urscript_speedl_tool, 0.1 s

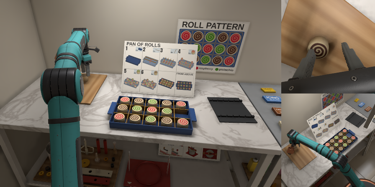R -325 521 1094, 0 100 -1, 62 -1 -78, 55. Base. Camera 599, 1 52 85, 100 -2 0

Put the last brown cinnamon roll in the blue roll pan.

speedl(in_tool([-0.010, -0.024, 0.003, 0.00, 0.00, 0.00]), a=5)
rq_move(127)
set_base([0.000, 0.000, 0.00])
